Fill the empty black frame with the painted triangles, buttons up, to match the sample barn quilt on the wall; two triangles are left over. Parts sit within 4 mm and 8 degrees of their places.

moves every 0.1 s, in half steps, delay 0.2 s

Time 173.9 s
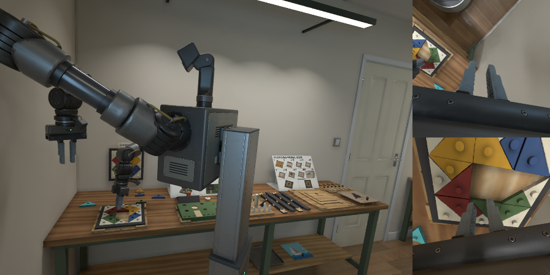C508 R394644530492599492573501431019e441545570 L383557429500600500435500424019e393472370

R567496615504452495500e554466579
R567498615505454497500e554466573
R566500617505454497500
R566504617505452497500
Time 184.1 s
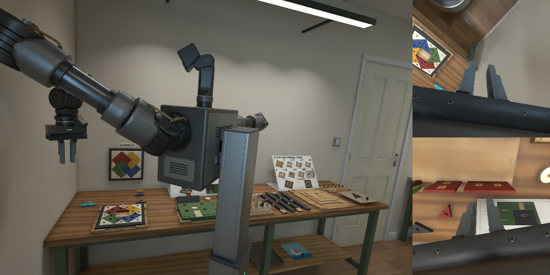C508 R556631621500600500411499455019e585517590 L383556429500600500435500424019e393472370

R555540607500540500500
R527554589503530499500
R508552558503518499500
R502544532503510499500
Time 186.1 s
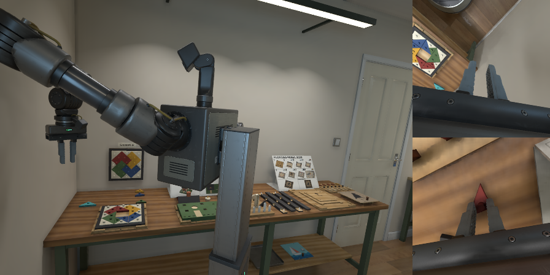C508 R569655646500600500401500487019e552534610 L383556429500600500435500424019e392472370

hold
hold
hold
R500496500
R500480500
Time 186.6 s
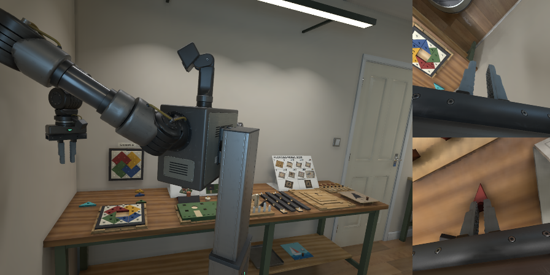C508 R569655646500600500401500487010e552534610 L383557429500600500435500424019e393472370

R502458501
R501438498e558446479 Le500500500
R499422496e559438475 Le500500500
R501406498e554430472
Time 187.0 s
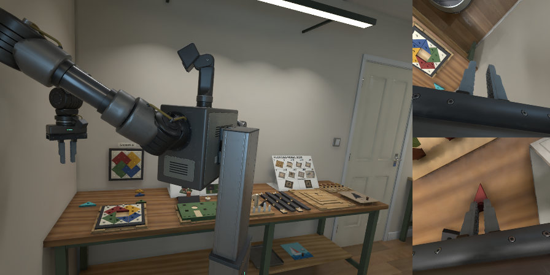C508 R569647646500600500401500487010e560527608 L383556429500600500435500424019e392472370

R497408501
R499428502
R498458493497498501500
R492482478499492502500
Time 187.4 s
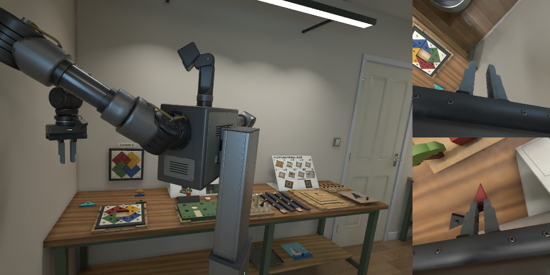C508 R569631646500600500401500486010e569514602 L383556429500600500435500424019e392472370

R482494454500484500500
R467496423500474500500
R446494402500466500500
R419492395499460502500
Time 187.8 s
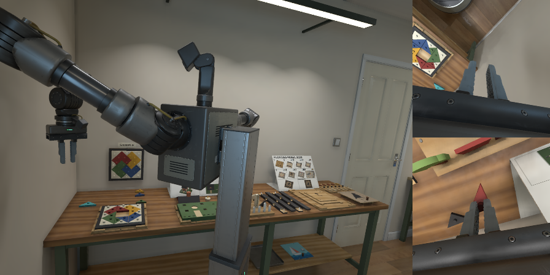C508 R566629638500600500403500476010e573509599 L383556429500600500435500424019e392472370

R395494399499456502500
R380494411498456499500
R374496424498456499500
R370496429498454499500
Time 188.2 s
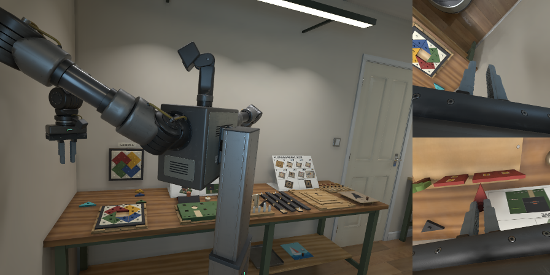C508 R548628618500600501413500450010e574505598 L383556429500600500435500424019e392472370

R367496432499454502500
R365496436500454500500
R362496441500456500500
R359498449500456500500
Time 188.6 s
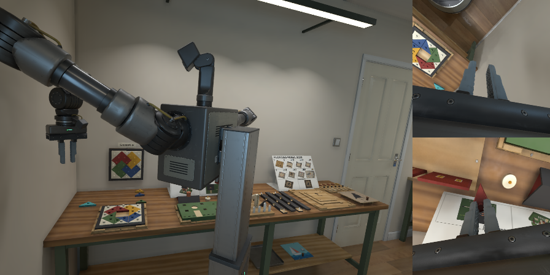C508 R522627605500600500433500426010e565513605 L383556429500600500435500424019e392472370

R356498458500456500500
R353498466500454500500
R353498467500454500500e364578528
R357500462500454500500e355564519
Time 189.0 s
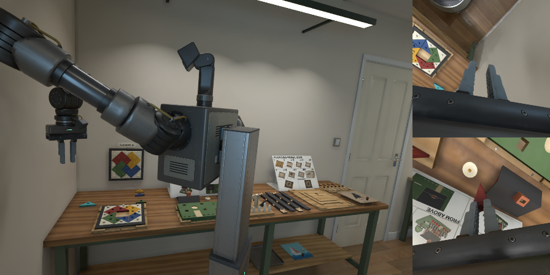C508 R494626596500600500458500409010e546529613 L383556429500600500435500424019e392472370

R363500450500456500500e345542509
R368500435500456500500e337512502
R372500423502454501500e324490490
R376500418502454501500e322472476
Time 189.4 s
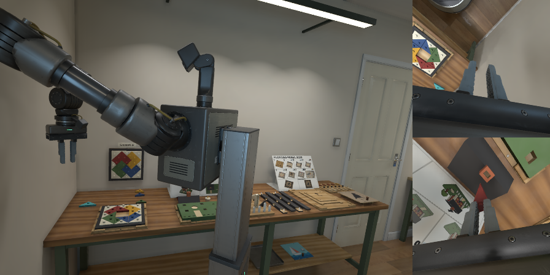C508 R467626587500600499487499401010e516538615 L383556429500600500435500424019e393472370

R379500415500454500500e331470462
R379502413500454500500e341484447
R383502410500456500500e353488436
R387504403500456500500e359488423
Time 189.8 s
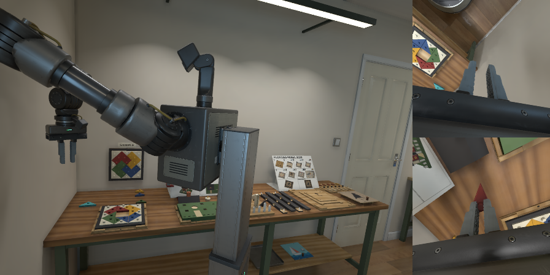C508 R442627571500600500519500402010e482533609 L383556429500600500435500424019e393472370

R390504400499456502500e369488414
R393504397499454502500e383498408
R394506395499454502500
R394512395500454500500
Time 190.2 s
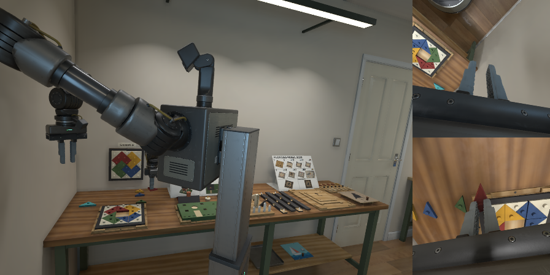C508 R421628552500600500548500412010e456532592 L383557429500600500435500424019e393472370

R400530401500458500500
R411558413501464503500
R432574433501472503500
R456572456499480502500
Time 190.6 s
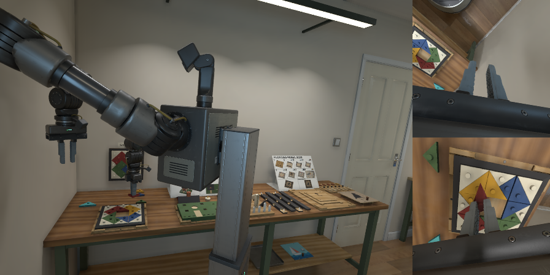C508 R401633532500600500571500429010e439536570 L383556429500600500435500424019e393472370

R474556477499488502500
R492544493
R498528499
R501514503
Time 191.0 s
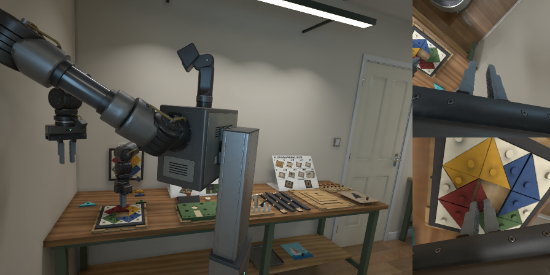C508 R394645526500600500578500437010e435545558 L383556429500600500435500424019e393472370

hold
hold
hold
hold
R501504503
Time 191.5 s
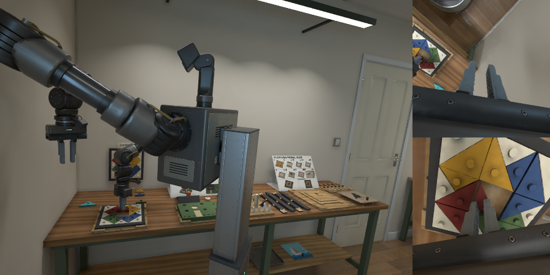C508 R394647526500600500577500437010e435546558 L383556429500600500435500424019e393473370

R499508502500498500500
R499512502
R500512500
R502512501
R502512501
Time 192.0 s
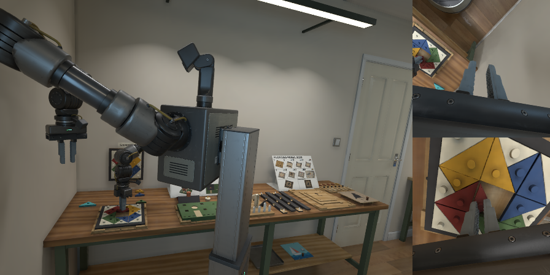C508 R394649526500600500578500437010e435547558 L383556429500600500435500424019e393473370

R499512502
R499510502
hold
R500502500
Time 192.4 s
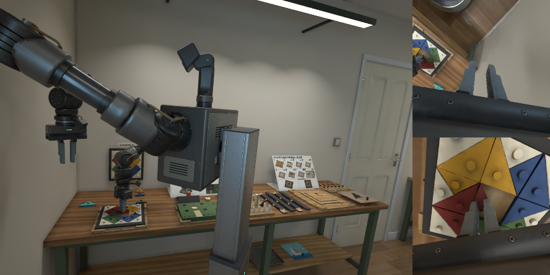C508 R394651526500600500578500437010e435549557 L383556429500600500435500424019e393473370

hold
hold
R500500500500500500510
R500500500500500500509
hold
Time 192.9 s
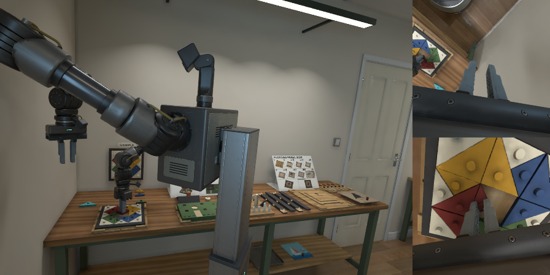C508 R394652526500600500578500437010e435549557 L383556429500600500435500424019e393472370

hold
R502492501
R502476501
R499466508500504500500
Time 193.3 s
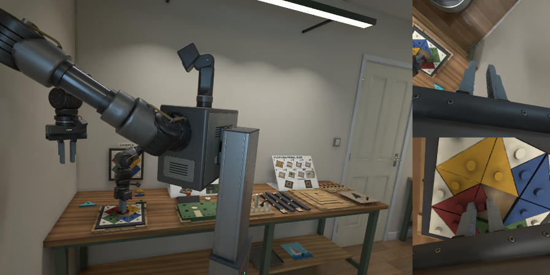C508 R394651526500600500578500437019e435549557 L383556429500600500435500424019e393473370

R499468523499512502500
R499476548497528503500
R499482580494546504500
R498488607494560506500
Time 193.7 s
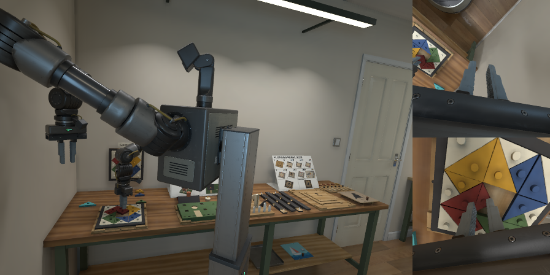C508 R394645530498600500572501431019e437545563 L383557429500600500435500424019e393473370

R497490628493572508500
R497490636494576511500e561496584
R496492644496580511500
R495496642498578512500
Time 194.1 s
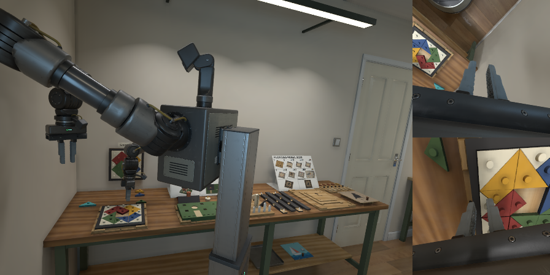C508 R394643554492600497534500406019e447545579 L383556429500600500435500424019e393472370

R495502640500578513500
R496506644502580513500
R497508647503580511500
R498510639503576511500e517510512
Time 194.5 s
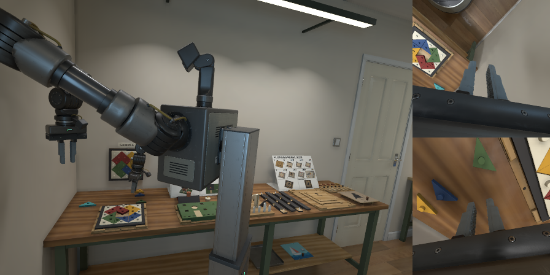C508 R392643581484599503481500402019e457547589 L383556429500600500435500424019e393472370

R499510622505566510500
R498510594506552508500
R500510563505534504500
R497518533503518503500
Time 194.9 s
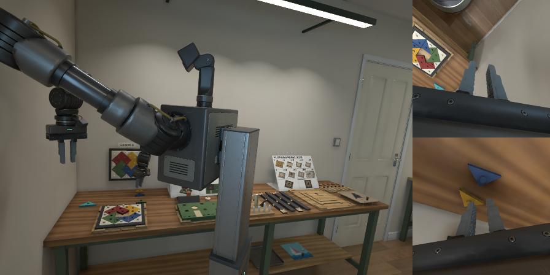C508 R392645606482597513440500420019e459549590 L383556429500600500435500424019e393472370

R497534514502508501500
R499546502
R501542498
R498526499
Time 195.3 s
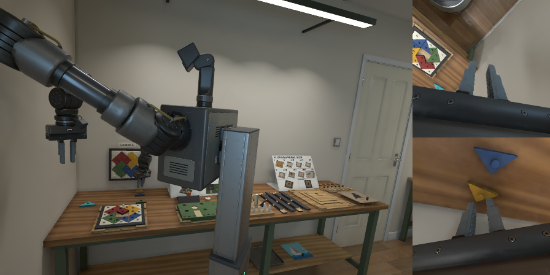C508 R392651611482597516433500426019e456554585 L383556429500600500435500424019e393472370

R500512500
hold
hold
hold
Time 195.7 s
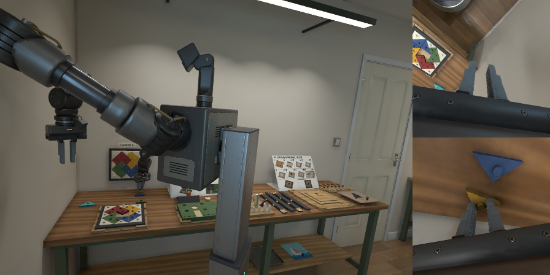C508 R392655610482597516433500426019e455556582 L383556429500600500435500424019e392472370

R500500500500500500481
hold
hold
hold
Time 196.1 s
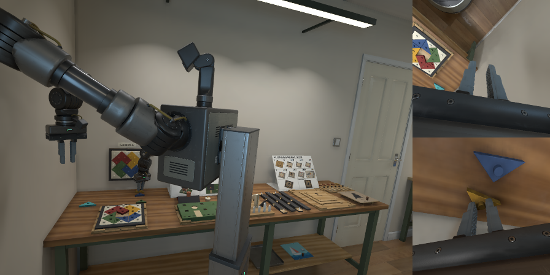C508 R392655610482597516433500426011e455556582 L383556429500600500435500424019e392472370

R500498500
R500486500
R501468498
R501446485500492500500
R503434465500480500500
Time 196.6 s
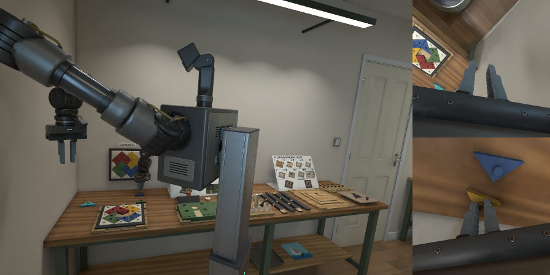C508 R392653610482597516433500426010e456555584 L383557429500600500435500424019e393472370

R506442432500460500500e532454549
R508460401500442500500
R511480373498426499500
R512486358498418499500
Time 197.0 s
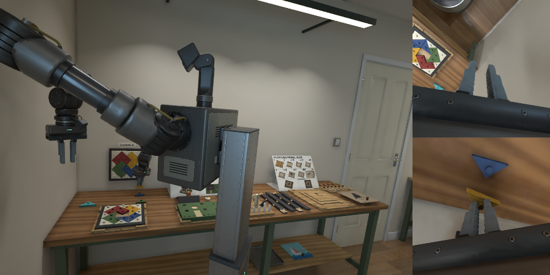C508 R393642602479597513447500415010e462547594 L383556429500600500435500424019e393473370

R512494350498414499500
R513496348500412500500e479490487
R514500346498412499500
R515502349501412498500
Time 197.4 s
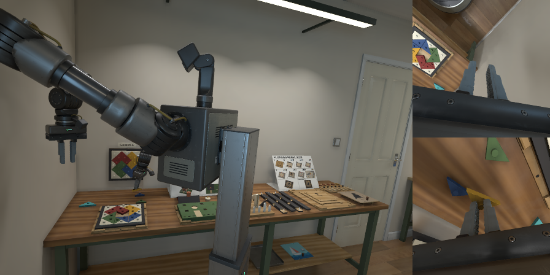C508 R395639575475597501499500400010e462545594 L383556429500600500435500424019e393472370

R517508348501412498500
R518510352500414500500e448502449
R517512368498424499500
R512510388498434499500
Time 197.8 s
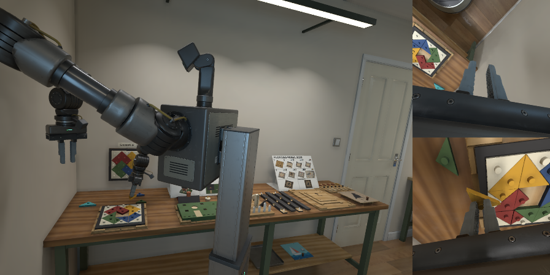C508 R399640541481597486561501421010e454545586 L383557429500600500435500424019e392472370

R510514419498452499500
R506518449500470500500
R504522476500486500500
R501524492
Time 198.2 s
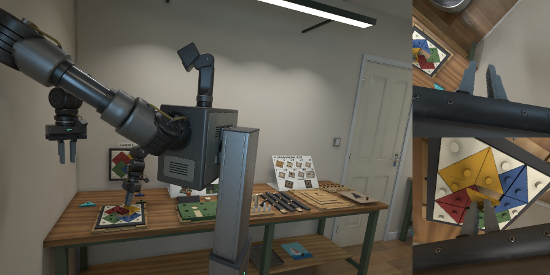C508 R400643525487597480584500446010e447546578 L383557429500600500435500424019e392472370

R502518501
hold
hold
R500500500
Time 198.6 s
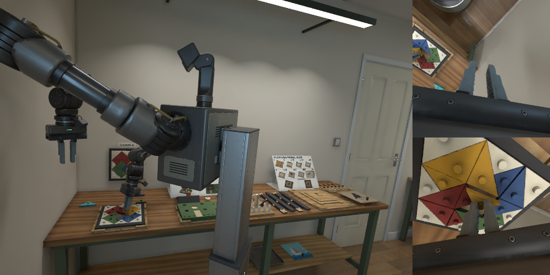C508 R401647523488597479586500449010e446549576 L383556429500600500435500424019e392472370

hold
R500502500
R500506500500502500500
R500510500
R500512500
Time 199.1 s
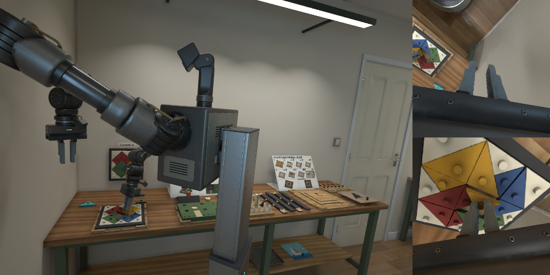C508 R401647523488597479586500449010e446549576 L383556429500600500435500424019e392472370

R500512500
R500512500
R501512503
R501510503
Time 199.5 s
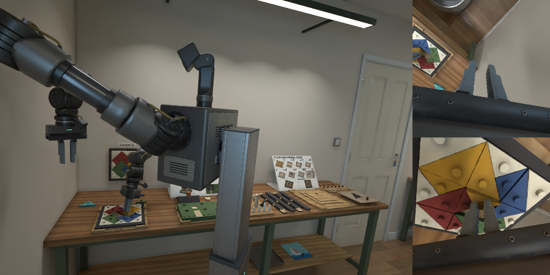C508 R401650523487597479586500448010e447551575 L383556429500600500435500424019e392472370

R501506503
R502504501
hold
hold
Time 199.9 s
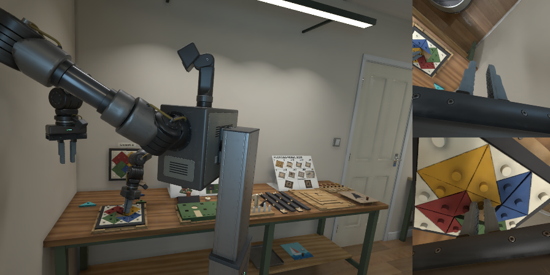C508 R401651523487597479586500448010e447552575 L383556429500600500435500424019e392472370

R500500500500500500510
R500500500500500500509
hold
hold
hold
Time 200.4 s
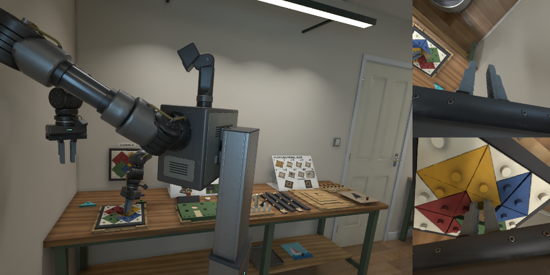C508 R401651524487597479585500448019e447552575 L383556429500600500435500424019e392472370

R500486500
R502470501
R499464515503500499500
R497472535503498499500e501468517
R496480568505496497500
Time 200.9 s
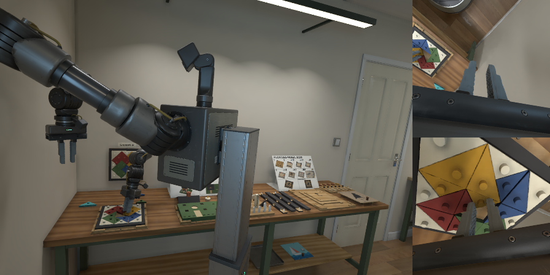C508 R401648524487597480586500448019e447549577 L383556429500600500435500424019e392472370

R494486599508494494500
R494490625511492493500
R491490640511490493500
R493494645513490494500
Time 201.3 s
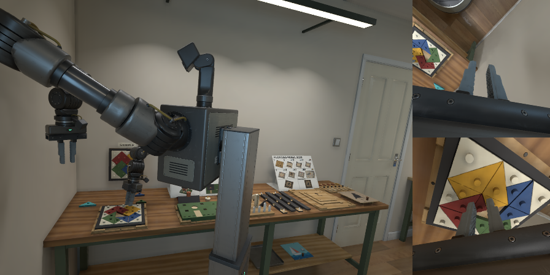C508 R400644538490598483587500451019e449543582 L383556429500600500435500424019e393472370

R491498647513492494500e503476511
R491506647515492494500
R490508644515490494500
R492510630513492494500
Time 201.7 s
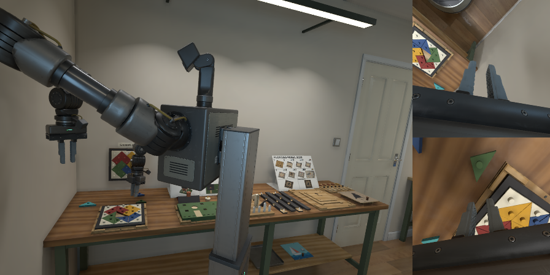C508 R398643567496599491590500456019e450539585 L383556429500600500435500424019e393472370

R492512611510494495500
R495514578507496498500
R496516549506496500500
R499528523
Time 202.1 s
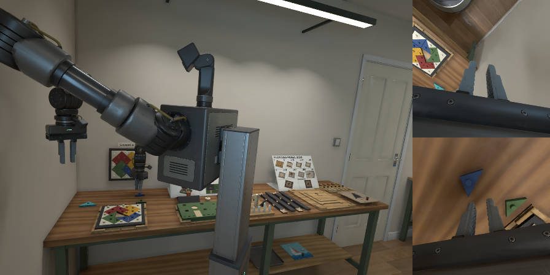C508 R397645591500600498592499461019e448542581 L383556429500600500435500424019e393472370

R500544506
R500546500
R498538499
R500520500
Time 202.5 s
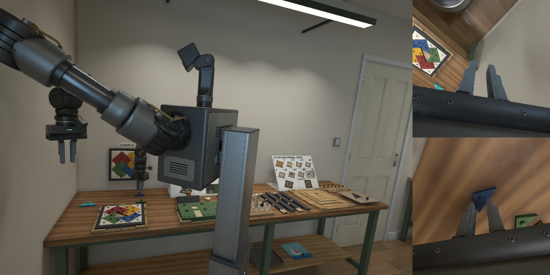C508 R397652595500600500593500462019e446549576 L383556429500600500435500424019e393472370

hold
R500500500
hold
hold
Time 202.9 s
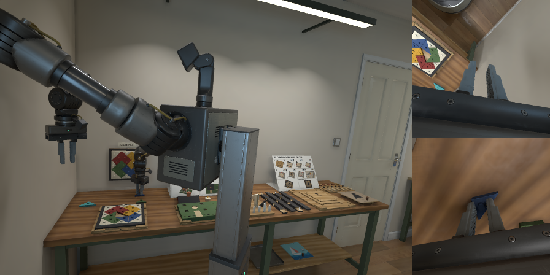C508 R396655595500600500593500462019e446551574 L383556429500600500435500424019e392472370

R500500500501500498481
hold
R501500498500500500500
hold
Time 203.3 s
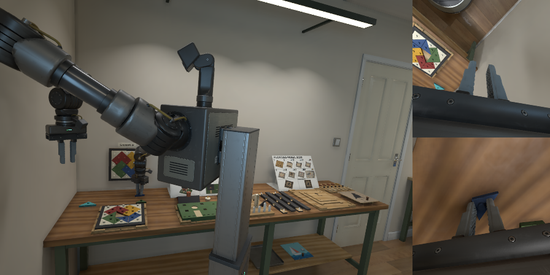C508 R396655595500600500593500462019e445552573 L383556429500600500435500424019e392472370

hold
hold
hold
hold
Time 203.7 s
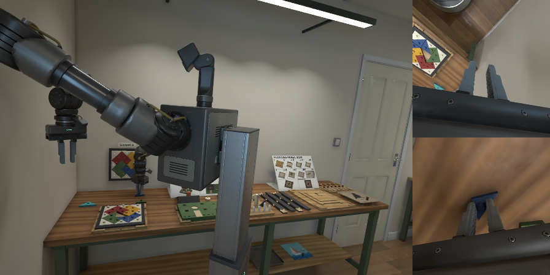C508 R396655595500600500593500462011e446552573 L383556429500600500435500424019e392472370

R500492500
R500476500
R500458494
R500440481
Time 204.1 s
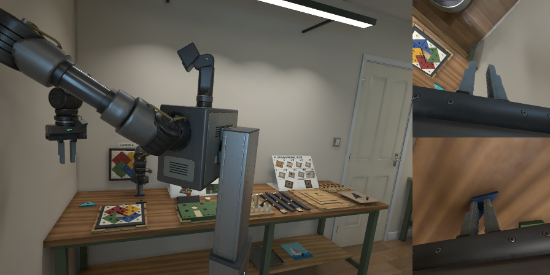C508 R396654595500600500593500462010e446550575 L383557429500600500435500424019e392472370

R502436456500502500500
R502448425500504500500
R503468398498506499500
R503482379
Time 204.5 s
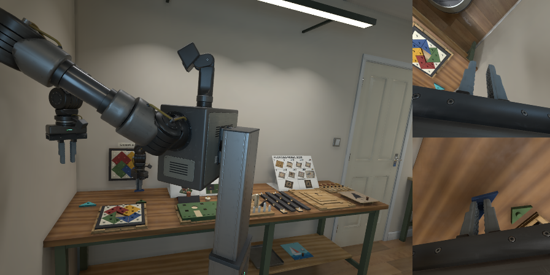C508 R396643588499600501592501461010e449539583 L383556429500600500435500424019e392472370

R503490372498506499500
R502494368500506500500
R503498366500506500500
R503500366500506500500
